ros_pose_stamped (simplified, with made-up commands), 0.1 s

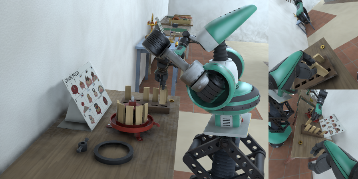R 410 -564 211, 0 -1 -100, 26 97 -1, 28, tips 15 25 125, 23 69 125, 6 68 125, -10 40 66, -21 39 60. L 388 -188 161, 0 -1 -100, -36 93 0, 7, tips 15 -41 124, 21 -64 127, 3 -63 126, -10 -40 67, -22 -39 60. Base. Camera -129 1407 697, 38 -87 -32, -91 -42 4
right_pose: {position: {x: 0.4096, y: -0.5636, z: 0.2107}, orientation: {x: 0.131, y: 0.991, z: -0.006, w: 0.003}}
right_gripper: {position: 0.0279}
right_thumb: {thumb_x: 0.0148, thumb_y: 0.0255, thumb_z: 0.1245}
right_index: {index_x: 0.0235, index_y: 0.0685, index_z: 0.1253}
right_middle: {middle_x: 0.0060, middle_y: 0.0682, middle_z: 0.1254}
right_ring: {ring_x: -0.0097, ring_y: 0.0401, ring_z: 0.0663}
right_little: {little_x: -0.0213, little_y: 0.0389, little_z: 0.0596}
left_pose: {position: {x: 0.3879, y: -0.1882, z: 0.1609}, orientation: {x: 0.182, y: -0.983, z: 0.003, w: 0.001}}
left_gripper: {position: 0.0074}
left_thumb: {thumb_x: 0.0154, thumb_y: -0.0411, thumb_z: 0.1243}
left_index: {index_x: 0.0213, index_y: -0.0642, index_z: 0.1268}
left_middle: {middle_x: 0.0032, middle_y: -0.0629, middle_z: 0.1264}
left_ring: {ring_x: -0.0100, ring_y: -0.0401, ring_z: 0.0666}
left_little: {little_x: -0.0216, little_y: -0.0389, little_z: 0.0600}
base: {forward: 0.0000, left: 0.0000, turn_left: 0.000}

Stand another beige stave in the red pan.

right_pose: {position: {x: 0.4098, y: -0.5635, z: 0.2107}, orientation: {x: 0.131, y: 0.991, z: -0.006, w: 0.003}}
right_gripper: {position: 0.0280}
right_thumb: {thumb_x: 0.0148, thumb_y: 0.0256, thumb_z: 0.1245}
right_index: {index_x: 0.0235, index_y: 0.0684, index_z: 0.1253}
right_middle: {middle_x: 0.0061, middle_y: 0.0685, middle_z: 0.1254}
right_ring: {ring_x: -0.0097, ring_y: 0.0409, ring_z: 0.0659}
right_little: {little_x: -0.0210, little_y: 0.0389, little_z: 0.0589}
left_pose: {position: {x: 0.4090, y: -0.1480, z: 0.1721}, orientation: {x: 0.256, y: -0.967, z: 0.002, w: 0.001}}
left_gripper: {position: 0.0000}
left_thumb: {thumb_x: 0.0149, thumb_y: -0.0518, thumb_z: 0.1205}
left_index: {index_x: 0.0211, index_y: -0.0600, index_z: 0.1259}
left_middle: {middle_x: 0.0037, middle_y: -0.0579, middle_z: 0.1243}
left_ring: {ring_x: -0.0100, ring_y: -0.0409, ring_z: 0.0662}
left_little: {little_x: -0.0214, little_y: -0.0389, little_z: 0.0600}
